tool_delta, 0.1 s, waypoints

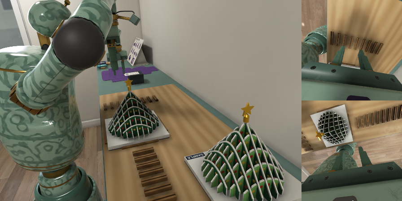R -132 133 659, 0 100 1, 25 1 -97, 40. L -205 275 1137, 0 100 0, 97 0 26, 40. Base. Camera 472, -3 38 93, 100 8 0

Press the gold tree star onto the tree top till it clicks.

R488527504499500500500 L501501501500499500500 B500500500
